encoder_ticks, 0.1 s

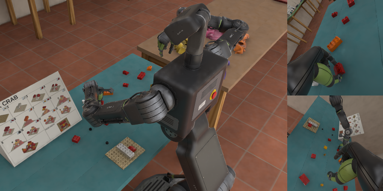R joints 53 89 -40 123 -60 73 138, 331 -289 336, 1 -1 -100, 26 97 0, 25, tips 15 19 124, 15 75 125, 7 44 74, -10 40 66, -21 39 59. L joints 55 10 -72 53 70 -41 -22, 574 -13 22, 0 -1 -100, -57 82 0, 15, tips 15 -26 124, 15 -68 125, 6 -43 72, -10 -40 64, -21 -40 58. Torso joints 476. Base. Camera -390 820 1164, 46 -60 -65, -77 -64 4
2649,3055,1594,3442,1366,2880,3614,25,15,19,124,15,75,125,7,44,74,-10,40,66,-21,39,59,2669,2165,1225,2647,2839,1580,1802,15,15,-26,124,15,-68,125,6,-43,72,-10,-40,64,-21,-40,58,476,0,0,2048

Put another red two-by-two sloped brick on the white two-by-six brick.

2649,3055,1594,3443,1366,2880,3615,25,15,19,124,15,74,125,7,44,74,-10,41,66,-21,39,60,2679,2187,1225,2697,2823,1559,1840,0,16,-43,120,17,-52,121,6,-43,69,-10,-40,61,-20,-39,56,476,0,0,2048
